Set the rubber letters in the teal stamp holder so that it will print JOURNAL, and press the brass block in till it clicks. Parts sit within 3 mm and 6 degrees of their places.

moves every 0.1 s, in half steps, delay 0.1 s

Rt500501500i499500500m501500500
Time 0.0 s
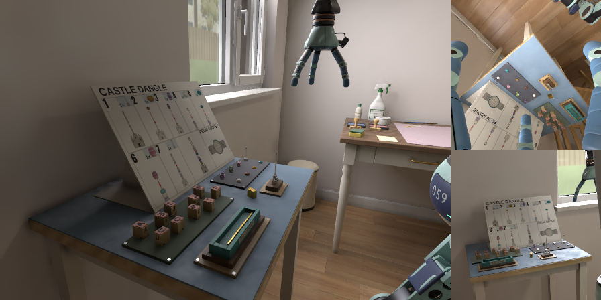C516 R570508453500600501491501400142t500418647i571541647m429541647e623404397

R490504493500498500500t500512500i490494500m510494500
R477512480500496500500
R457524464500494500500t500510499i491495499m509495499
R438534450500492500500t500507499i491495499m509495499
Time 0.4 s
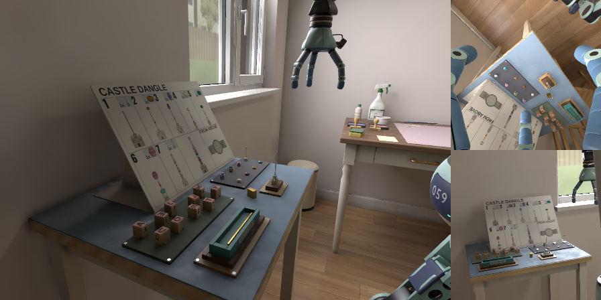C516 R567510450500600501493501400125t500429647i561535647m439535647e622405397

R428538440500490500500t500506500i490495500m510495500
R425538437499488502500t500505500i490494500m510494500
R425538437499488502500t500506500i489494500m511494500
R425540437499490502500t500507500i490494500m510494500
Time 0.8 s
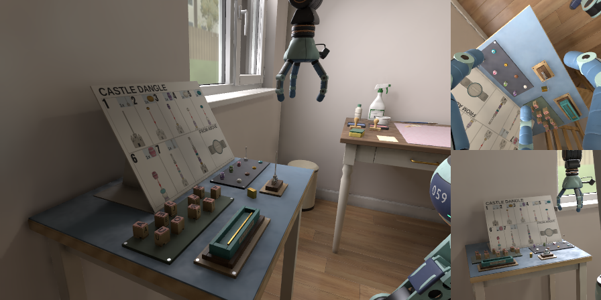C516 R551518437501600501501501400102t500437647i550529647m450529647e614408397

R425540437499490502500t500508500i490494500m510494500
R425540437499488502500t500509500i490494500m510494500
R426540438499488502500t500509500i490494500m510494500
R425540437499490502500t500509500i490494500m510494500
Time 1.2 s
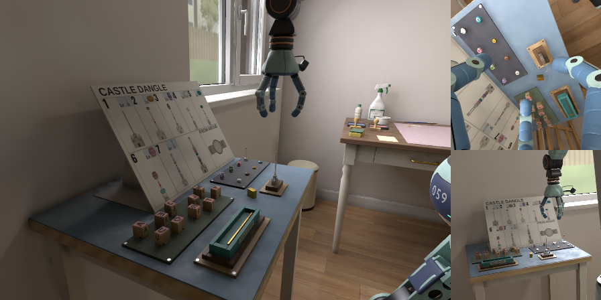C516 R534527423501600501509500400076t500448646i537522647m463522647e602414396

R425540437499490502500t500511500i490494500m510494500
R425540437499488502500t500512500i489494500m511494500
R425540437499488502500t500512500i491495500m509495500
R426540438499490502500t500512500i495497500m505497500
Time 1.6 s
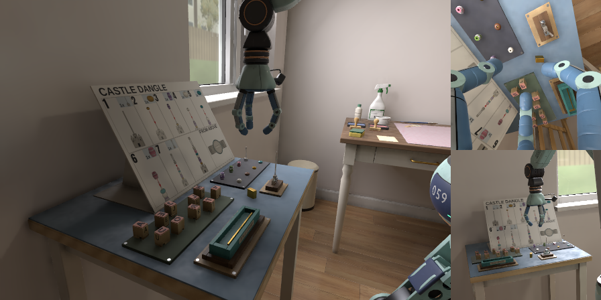C516 R518536409501600500518500402048t500461647i525515647m475515647e589423393

R426540438500490503500t500512500i497498500m503498500
R425540437500488503500t500503499i494496498m506496498
R425540437499488502500t500511496i483490492m517490492
R425540440499490502500t500505499i495497498m505497498
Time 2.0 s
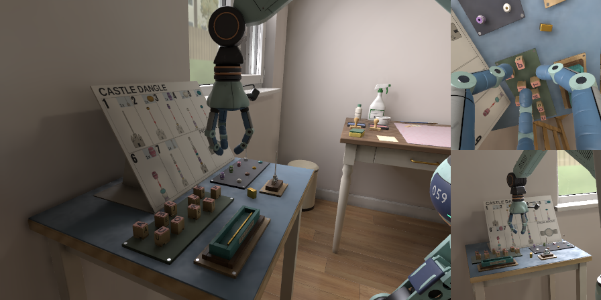C516 R501545395501600501526500403030t500473646i518510646m482510646e576435388

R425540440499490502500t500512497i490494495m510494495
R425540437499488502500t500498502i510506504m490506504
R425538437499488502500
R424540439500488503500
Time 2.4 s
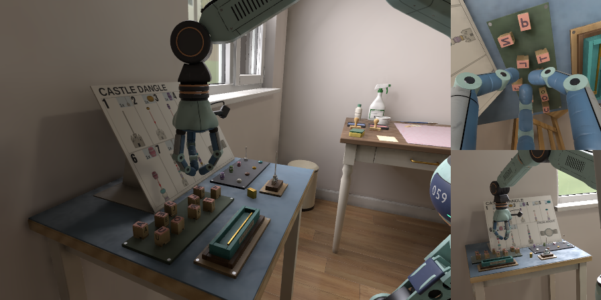C516 R485553381501600500534500406019t500480645i514508644m486508644e565452382

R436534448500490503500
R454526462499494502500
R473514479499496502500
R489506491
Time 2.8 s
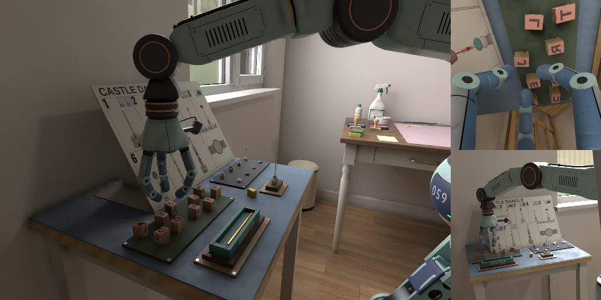C516 R472560371501600500540500408031t500476646i521512646m479512646e557477375

hold
hold
R502500504500502500500
R512502517500508500500
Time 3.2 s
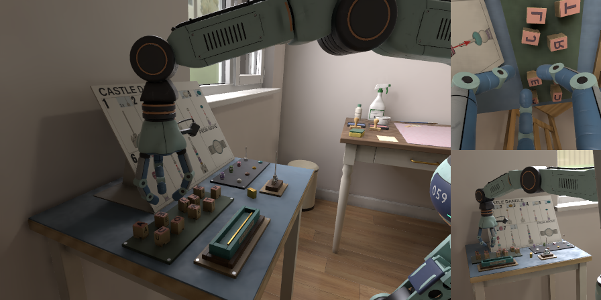C516 R472560370500600500540500408031t500476646i521512646m479512646e557480375

R524502528500516500500
R530500533500518500500
R530502530500518500500
R520502520
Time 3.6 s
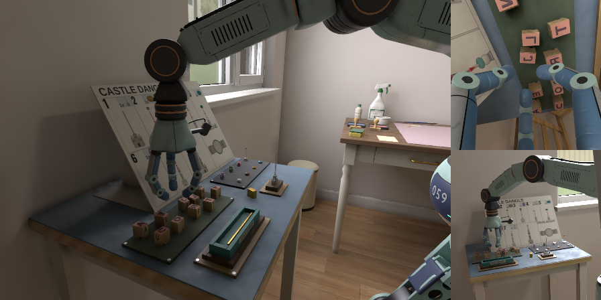C516 R477561376500600500530500405031t500476646i521512646m479512646e558470378

hold
hold
hold
hold
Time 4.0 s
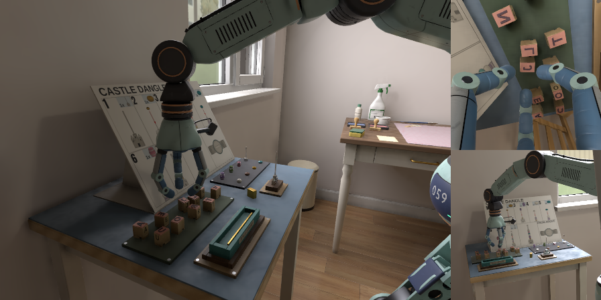C516 R478561378500600500527500404031t500476646i521512646m479512646e559466379

R500512497
R500526497
R500528500
R500522500
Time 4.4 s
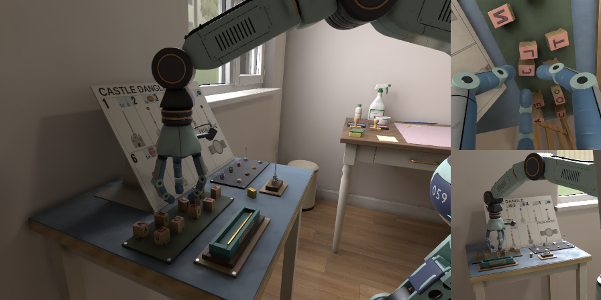C516 R478564378500600500527500404031t500476646i521512646m479512646e559468379

R500516500
R500512500t500504500i497498500m503498500
hold
Rt500504500i496498500m504498500
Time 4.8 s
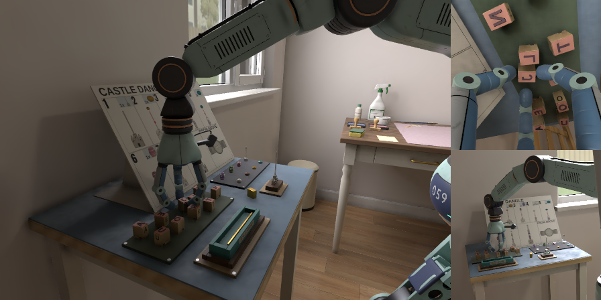C516 R478568378500600500527500404028t500478646i520511646m481511646e558471379

Ri497498499m503499499
Rt500502499m503499499
Rt500503499i496497499m503498499
Ri496497499
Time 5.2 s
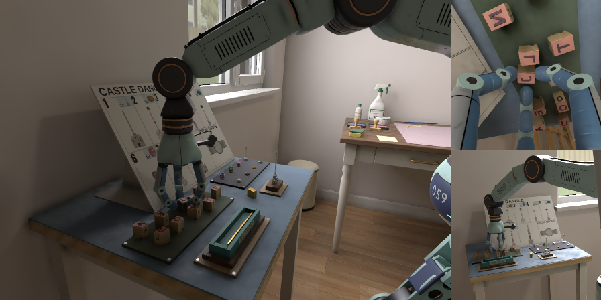C516 R478568378500600500527500404023t500480646i518511646m484510645e558471379

Rt500503499
hold
Ri498496498
R500498500
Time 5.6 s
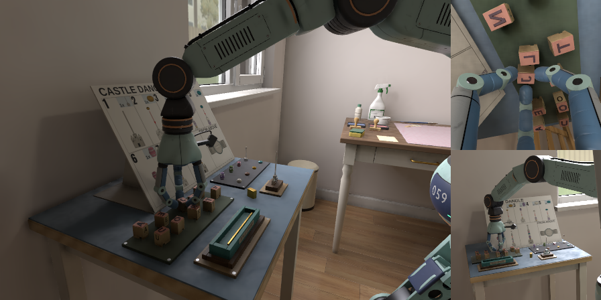C516 R478568378500600500527500404021t500480646i517511647m486508645e558471379

R500484500
R500470500
R500460500
R504460498
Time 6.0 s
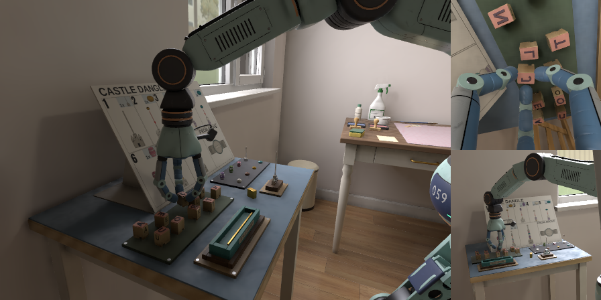C516 R478564378500600500527500404021t500480646i517511646m486508645e559468379

R520470493500494500500
R544484486500488500500
R572492475500480500500
R597498466500474500500
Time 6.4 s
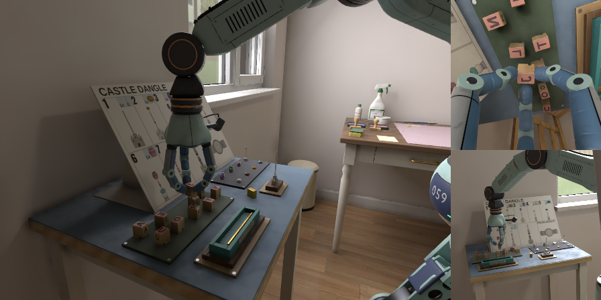C516 R485558375500600500533500406021t500480646i517510646m486508645e562458378

R608498464501470498500
R605500465501470498500
R582508472500478497500
R557512481500484497500
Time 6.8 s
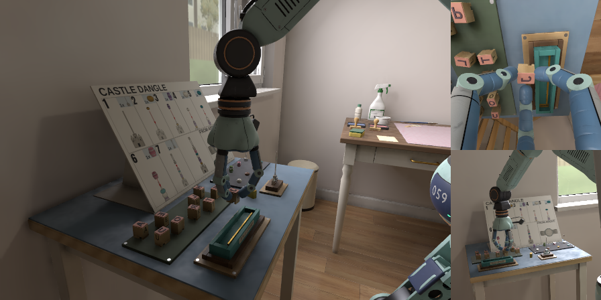C516 R508558368499600500553501415021t500480646i517510646m486508645e573439375

R529510492
hold
hold
hold
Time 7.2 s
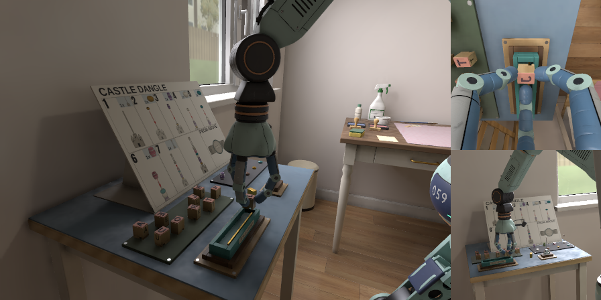C516 R513559366500600500557500418021t500480646i517510646m486508645e575436374

R498502499500498500500
R498506496500496500500t500504499i499496499
R496508495501496498500
R498510496
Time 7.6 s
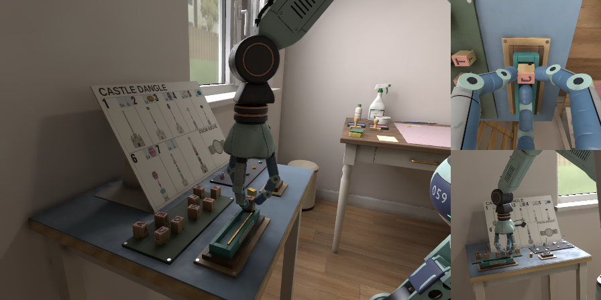C516 R513560365500600500559500419021t500481646i518510646m486508645e575437373

R500512497500498500500
R500512500
R500512503
R502510504
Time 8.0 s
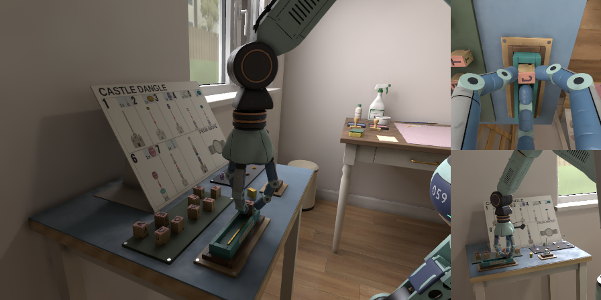C516 R513563365501600501560500420021t500481647i518510646m486508645e574438373

R502506501
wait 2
Rt500502499i497497499
Rt500501500i499499500
Rt500499500i501500500m499500500
Rt500497500i503501500m497502500
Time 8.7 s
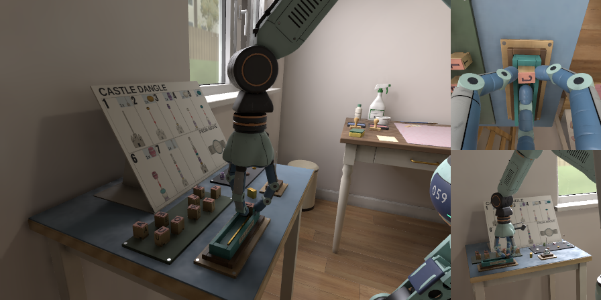C516 R513564365501600501560500420022t500481647i518510647m486508645e573439373

Rt500497500i503502500
Rm497502500
Rt500498500i500501500m497502501
Ri499500500m497502501
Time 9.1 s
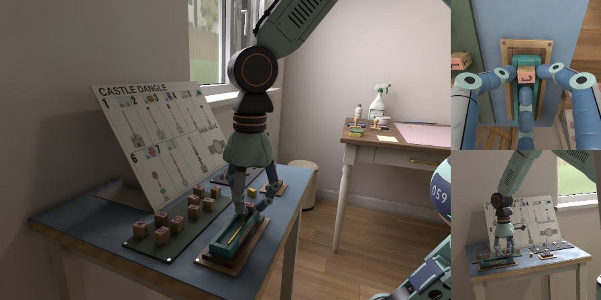C516 R513564365501600501560500420029t500478647i521512647m483510645e573439373

hold
R500490500m498501501
R500480500
R500472500
R498468499
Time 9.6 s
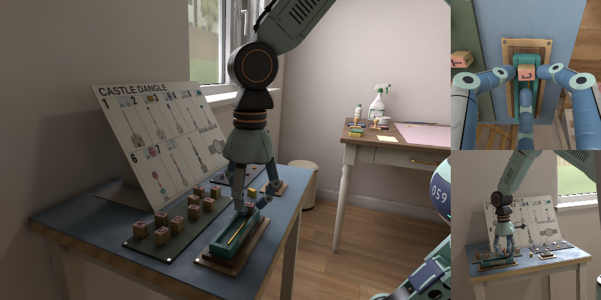C516 R513562365500600501560500420031t500476647i521512647m480512646e574438373

R485480496500508500500
R465496493500518500500
R438504485500530500500
R419504481500540500500
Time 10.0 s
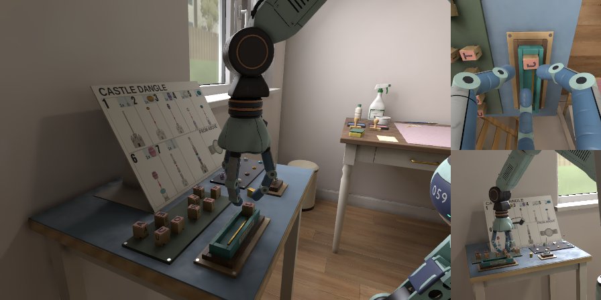C516 R509557365500600501554500416031t500476647i520512647m480512647e574438373

R410504479500544500500
R410504479499544502500
R429512484499534502500
R451520488499524502500
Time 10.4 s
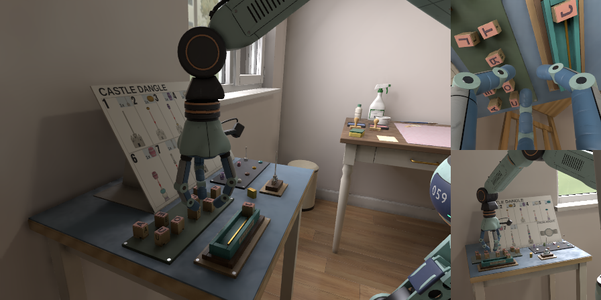C516 R490558360501600501525500403031t500476647i520512647m480512647e565453370

R473516492500514503500
hold
hold
hold
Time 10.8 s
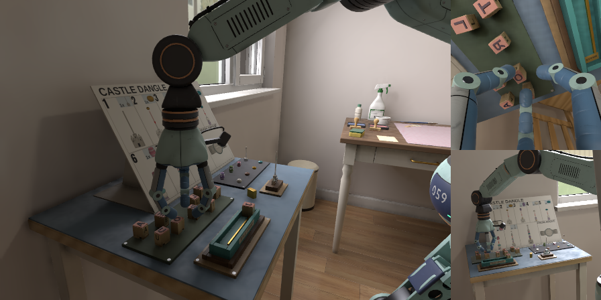C516 R483561358500600501513501401031t500476647i520512647m480512647e562462369

R498512499
R497524498
R498528499
R500522500
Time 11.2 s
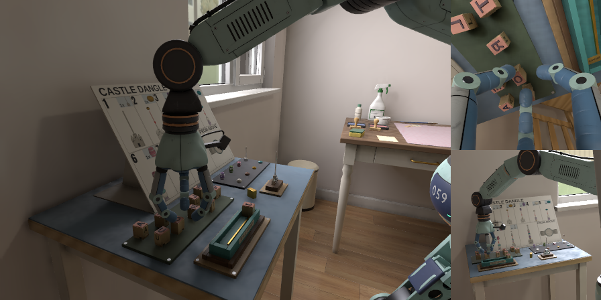C516 R483563358500600501513501401031t500476647i520512647m480512647e561464369

R499516502
R499510502t500505500i496497500m504498500
R500506500t500504498i496497498m504498498
Rt500504498i495497498m505497498
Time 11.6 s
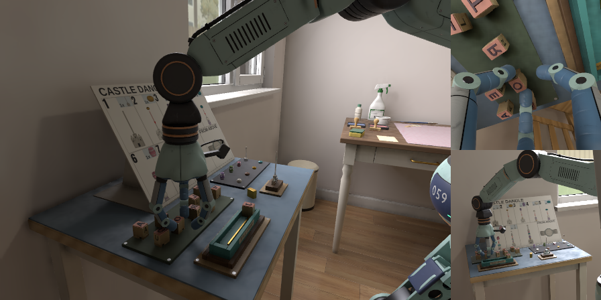C516 R483567358500600500513501401031t500477647i520512647m480512647e560466369

Rt500503499i496498499
hold
hold
Rm502497499
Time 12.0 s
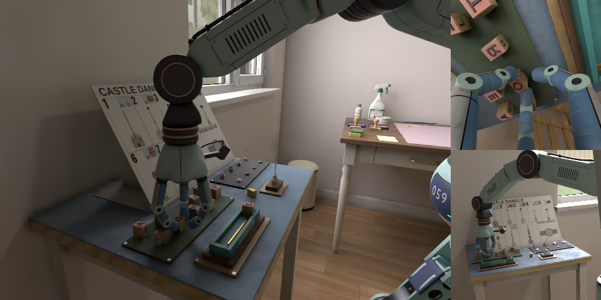C516 R483568358500600500513500401022t500480646i515508645m483511646e560466369

hold
hold
R500484500
R500468500
R500460500
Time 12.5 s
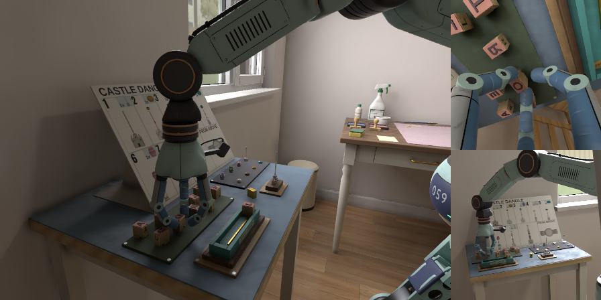C516 R483566358500600501513501401021t500480646i514508645m483511646e561465369

R501458498500502500500
R510462500498516499500
R520470500498534499500
R534484501501558498500
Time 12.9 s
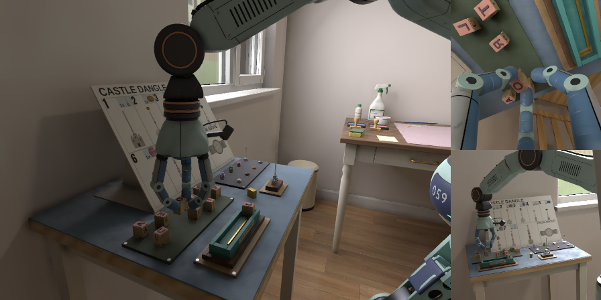C516 R484557358500600500504500400021t500480646i514508645m483511646e563459369

R544494501501576498500
R547500501500584500500
R550500501500588500500
R550500501501586498500
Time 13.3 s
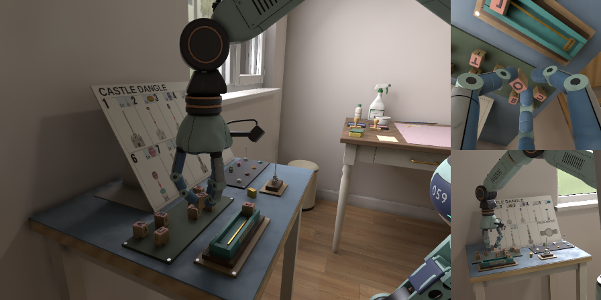C516 R494556358500600500449500414021t500480646i514508645m483511646e567449370

R549500502500586497500t500503499m502496499
R549500502498586499500
R546500503500582500500
R537502501501566498500
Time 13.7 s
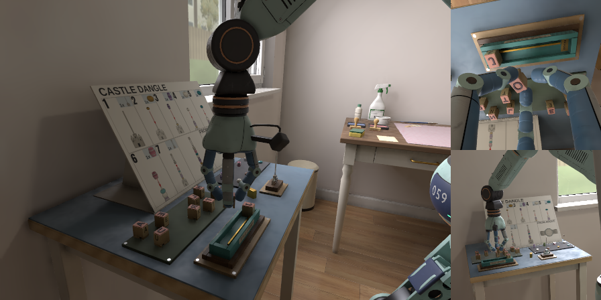C516 R504556359500600500410500456021t500480646i514508645m483510646e572440370

R524508501500546497500
R515518504498524499500
R508526506
R502518504
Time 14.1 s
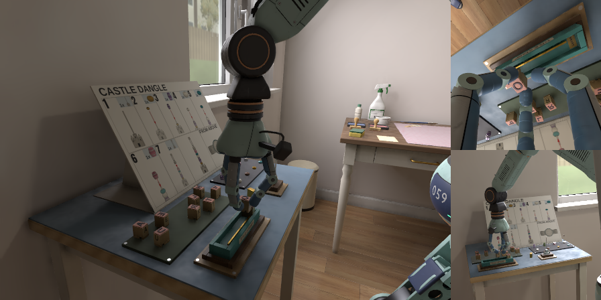C516 R510558359500600500400500492021t500480646i514508645m482510646e574438370

R499506502
hold
hold
R500502500501500498500
R499504502501502498500
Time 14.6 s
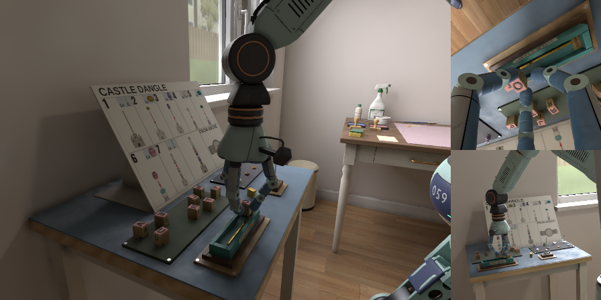C516 R510560360500600500400500492021t500480646i514508645m482510646e574439371

R499508502501502498500
R500510503
R502512501
R502512501
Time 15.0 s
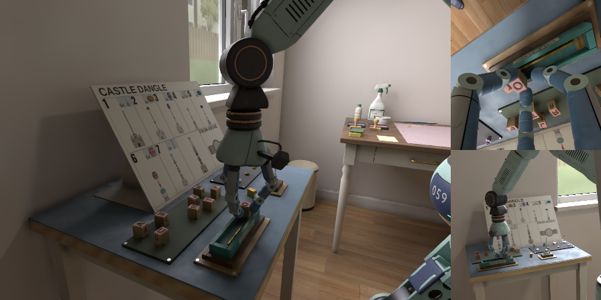C516 R510562360501600500400501493021t500480646i514508645m482510646e573440370

R502510501
R500506503
hold
R500500500
